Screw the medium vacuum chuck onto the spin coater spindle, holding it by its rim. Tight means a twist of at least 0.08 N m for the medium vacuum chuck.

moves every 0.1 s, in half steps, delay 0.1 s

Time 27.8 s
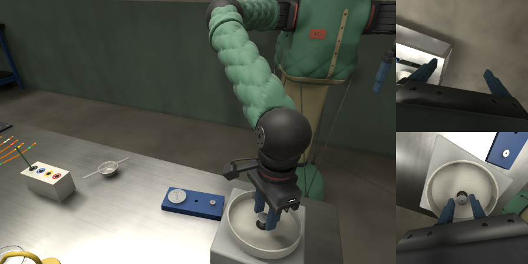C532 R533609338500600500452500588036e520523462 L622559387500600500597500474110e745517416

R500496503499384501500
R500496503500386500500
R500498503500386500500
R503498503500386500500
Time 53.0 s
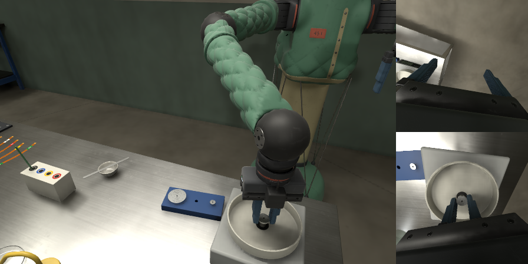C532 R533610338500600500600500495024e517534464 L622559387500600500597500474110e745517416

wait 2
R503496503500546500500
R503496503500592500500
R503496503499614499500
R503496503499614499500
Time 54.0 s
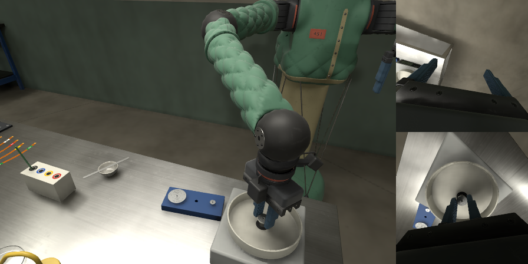C532 R533610338500600500527500404024e517532464 L622559387500600500597500474110e745517416

R503496503500616500500
R503496503500618500500e534510477
R503496503500616500500
R503496503500614500500
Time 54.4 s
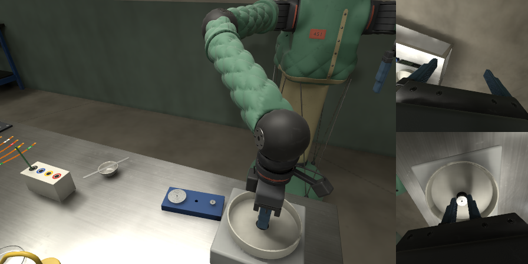C532 R533610338500600500439500421024e518530463 L622559387500600500597500474110e745517416

R503496503500616500500
R503496503500616500500
R501496501500618500500
R501496501499618501500e533510479
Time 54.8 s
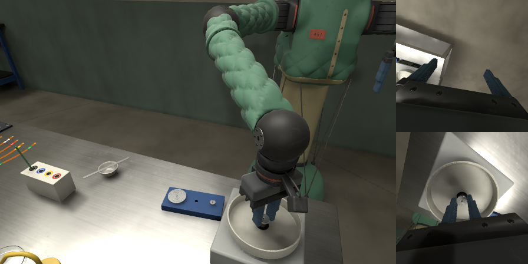C532 R533610338500600501400500492024e518529463 L622559387500600500597500474110e745517416

R501496501499614501500
R501496501499618501500
R501496501500616500500
R501496501500614500500e534510480
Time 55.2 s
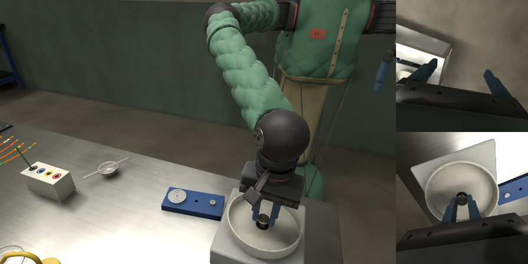C532 R533610338500600500420500560024e519527463 L622559387500600500597500474110e745517416

R501496501499616501500
R501496501499618501500
R501496501500618500500
R501496501500614500500
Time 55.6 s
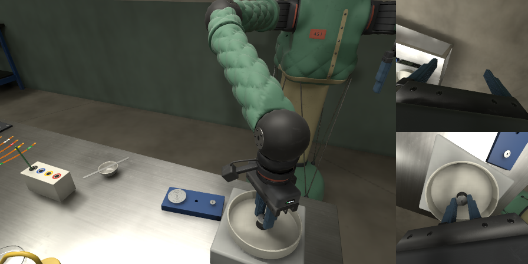C532 R533610338500600500490500599024e520524462 L622559387500600500597500474110e745517416

R501496501500618500500
R501496501500616500500
R501496501500618500500e534512480
R501496501500610500500
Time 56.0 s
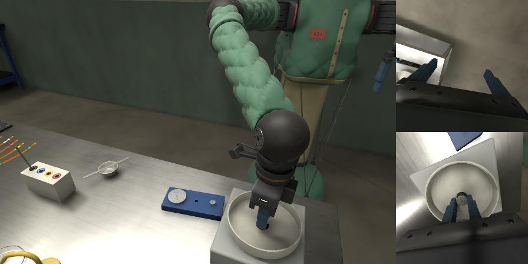C532 R533610338500600500574500568024e522522462 L622559387500600500597500474110e745517416

R503496503500570500500
R503496503499526501500
hold
hold
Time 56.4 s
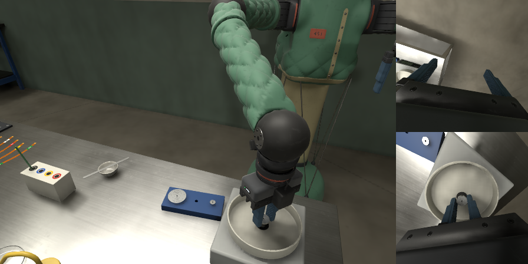C532 R533610338500600500591500541024e522520462 L622559387500600500597500474110e745517416

R503496503500498500512
R503496503500490500500
R503496503499452499500
R501496501499410499500
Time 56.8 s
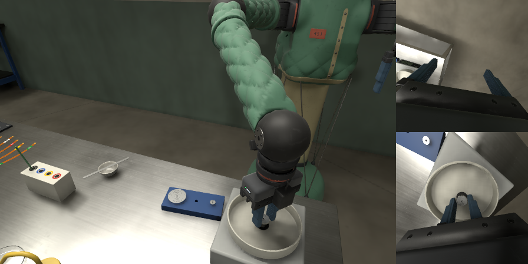C532 R534610338500600500585500552036e522520462 L622559387500600500597500474110e745517416

R497498503500386500500
R499498504500384500500
R499496504500384500500
R500496503499384501500e522532485
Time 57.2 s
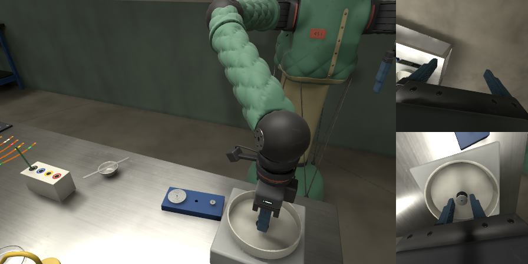C532 R533610338500600500511500599036e520524462 L622559387500600500597500474110e745517416

R500496503499384501500
R502496504500384500500
R500496503500386500500
R500498503500386500500
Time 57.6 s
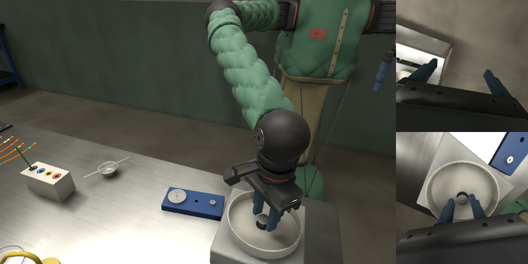C532 R533610338500600500442500582036e519526463 L622559387500600500597500474110e745517416

R500496503500382500500
R502496504500382500500
R502496504500386500500e526528483
R502496504500382500500
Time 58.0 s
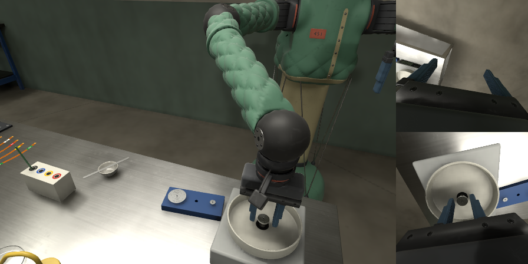C532 R533610338500600500400500502036e519528463 L622559387500600500597500474110e745517416

R500496503500384500500
R500498503500384500500
R501496501499384499500
R500496503499384499500
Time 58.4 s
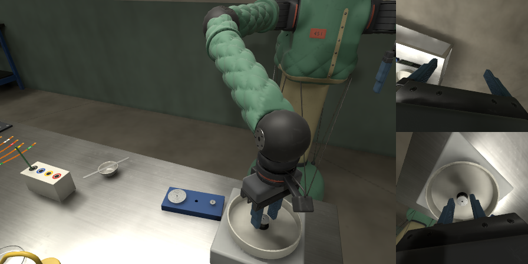C532 R533610338500600500432500427036e518530463 L622559387500600500597500474110e745516416

R500498503500386500500
R499498504499386501500e529524480 Le490510496
R502496504500384500500
R500494503500384500500
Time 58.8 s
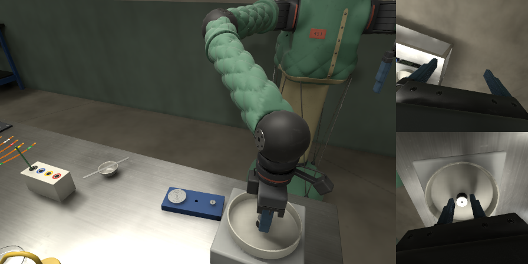C532 R533610338500600500507500400036e517531464 L622559387500600500597500474110e745517416

R500496503500386500500
R500498503500384500500
R500496503500386500500
R501496501500386500500
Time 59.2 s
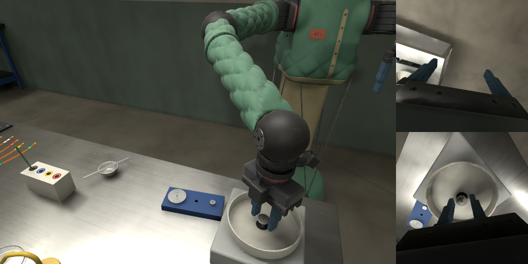C532 R533610338500600500578500437036e517534464 L622559387500600500597500474110e745517416

R502496504500384500500e530522479
R502496504500392500493
R500496503500426500500
R500498503500470500493
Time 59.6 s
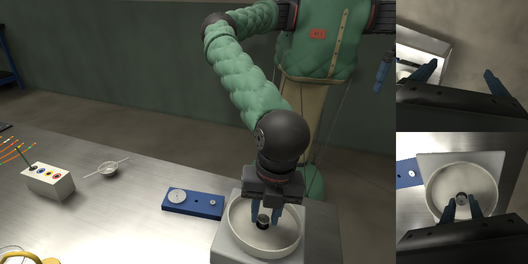C532 R533610338500600500600500493029e517534464 L622559387500600500597500474110e745516416

hold
R502496504499500501493
hold
hold
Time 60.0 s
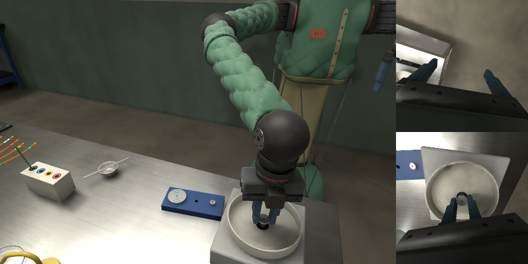C532 R533610338500600500600500495024e517534464 L622559387500600500597500474110e745516416

hold
R503496503
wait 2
R503496503500546500500
R502496504500592500500
R502496504500614500500
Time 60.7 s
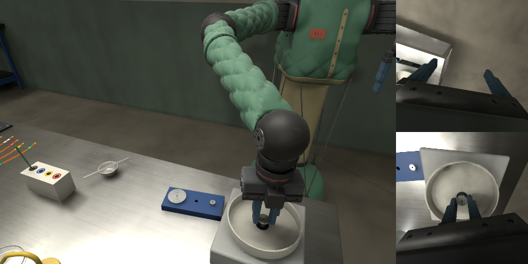C532 R533610338500600500597500474024e517534464 L622559387500600500597500474110e745516416

R503496503500616500500e534510480
R503496503500618500500
R503496503500618500500
R503496503500616500500
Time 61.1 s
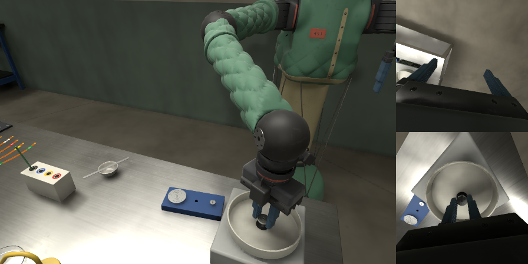C532 R533610338500600500539500408024e517533464 L622559387500600500597500474110e745516416

R503496503499620499500
R503496503499616499500e531508477
R503496503500618500500
R503496503500618500500
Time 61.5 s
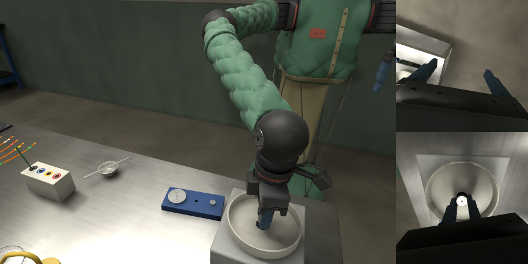C532 R533610338500600500457500409024e518530463 L622559387500600500597500474110e745516416

R503496503500618500500
R503496503500618500500
R503496503500618500500
R501496501500614500500
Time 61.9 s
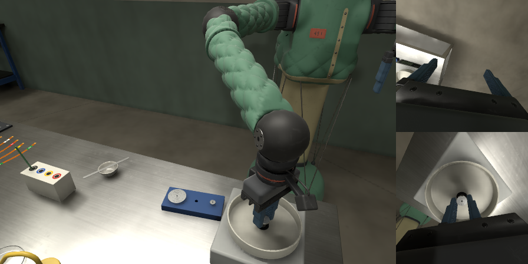C532 R533611338500600500408500461024e518529463 L622559387500600500597500474110e745516416

R501496501499616501500e534510477
R501496501499618501500
R501496501499618501500
R501496501500618500500
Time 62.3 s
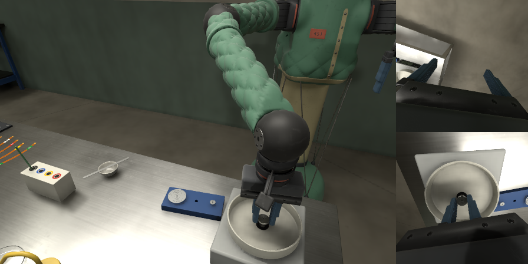C532 R533611338500600500414500551024e519527463 L622559387500600500597500474110e745516416

R501496501500616500500
R501496501499616501500e534508477
R501496501499618501500
R501496501500616500500
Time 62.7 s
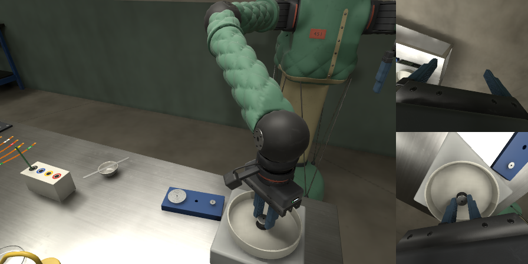C532 R533611338500600500480500598024e520525462 L622559387500600500597500474110e745516416

R501496501500614500500
R501496501500616500500
R500496503500616500500
R500496503499618501500
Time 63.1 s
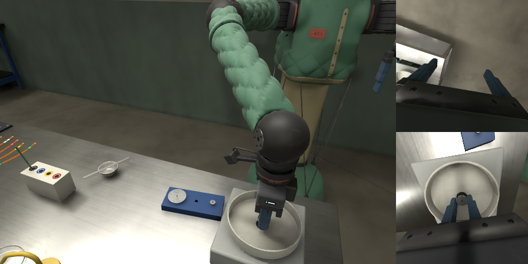C532 R533611338500600500559500581024e521523462 L622559387500600500597500474110e745516416

R500496503499608501500e532512480
R503496503500572500500
hold
hold
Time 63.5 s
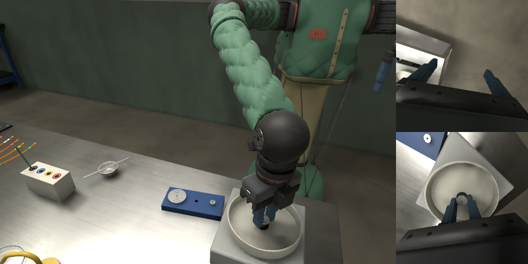C532 R533611338500600500591500541024e522521462 L622559387500600500597500474110e745516416

hold
R502496504500498500512
R502496504500490500500
R502496504500452500500
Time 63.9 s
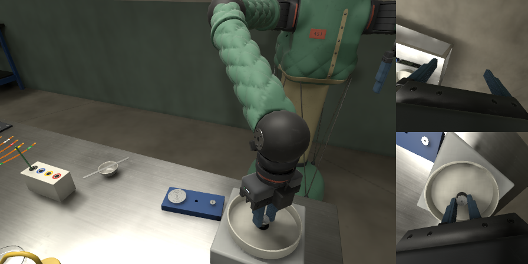C532 R533611338500600500588500547036e522521462 L622559387500600500597500474110e745516416

R500496503500410500500
R500498503500390500500
R500498503500384500500
R500496503500386500500e522536485
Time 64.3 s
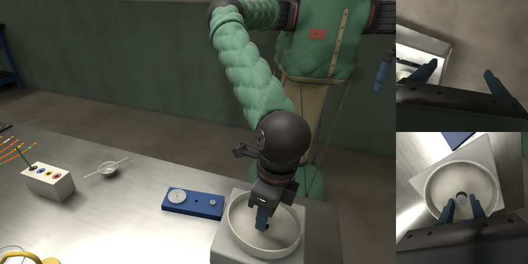C532 R533611338500600500530500595036e521524462 L622559387500600500597500474110e745516416

R499496504500384500500
R500496503499386499500
R500498503499384499500
R500498503499386501500
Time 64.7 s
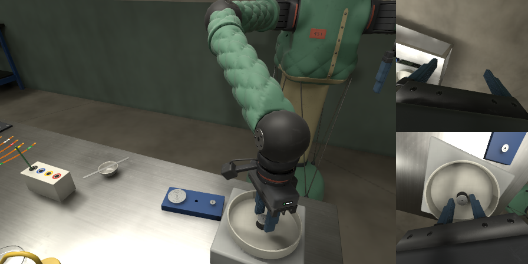C532 R533611338500600500450500587036e519526463 L622559387500600500597500474110e745516416

R500496503499384501500e526528480
R500496503500386500500
R501494501500386500500
R502496504500382500500
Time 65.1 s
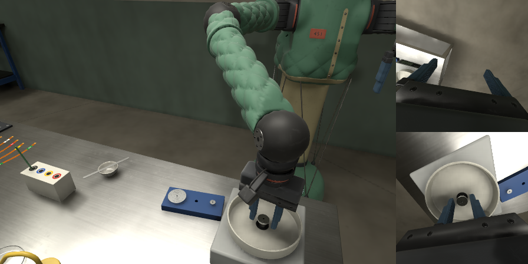C532 R533611338500600500406500533036e519528463 L622559387500600500597500474110e745516416

R502498504500382500500
R500498503500386500500
R500496503500384500500
R500494503500384500500
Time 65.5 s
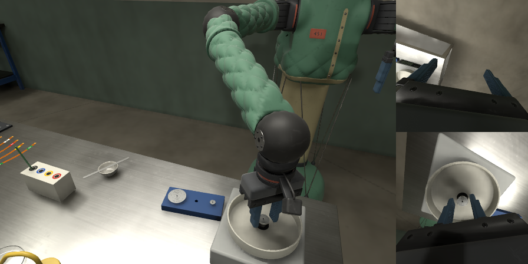C532 R533611338500600500417500444036e518530463 L622559387500600500597500474110e745516416

R502496504500384500500e526524486
R500498503500382500500
R500496503500382500500
R500496503500384500500
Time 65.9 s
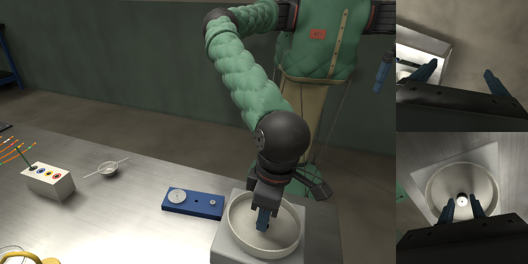C532 R533610338500600500486500401036e518531463 L622559387500600500597500474110e745517416

R500498503500384500500
R500498503500386500500
R500496503500384500500
R502494504500386500500e529520480
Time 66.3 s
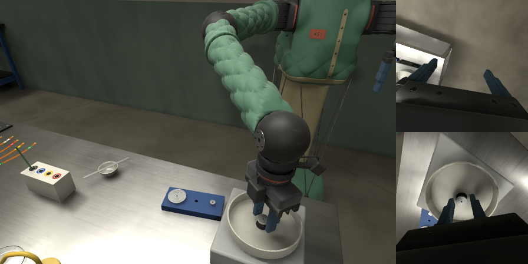C532 R533611338500600500562500422036e517534464 L622559387500600500597500474110e745516416

R502496504500382500500
R500496503500382500500
R500498503500392500493
R500496503500428500500
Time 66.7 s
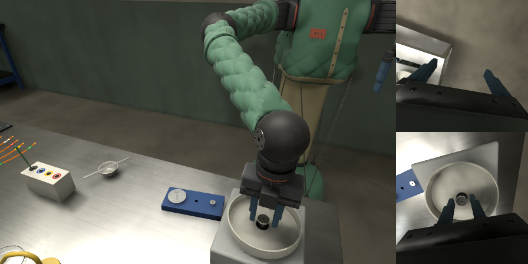C532 R533611338500600500598500481036e517534464 L622559387500600500597500474110e745516416

R502496504500468500500
hold
R501496501500500500493
hold
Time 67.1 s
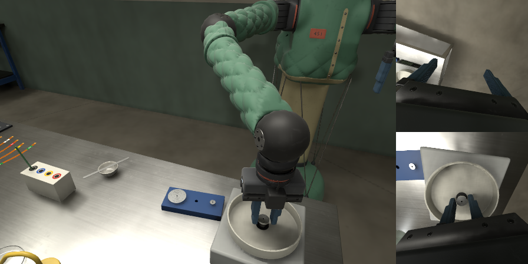C532 R533611338500600500600500495025e517535464 L622559387500600500597500474110e745516416

R501496501500500500493
hold
hold
R501496501499548499500
R501496501499594501500
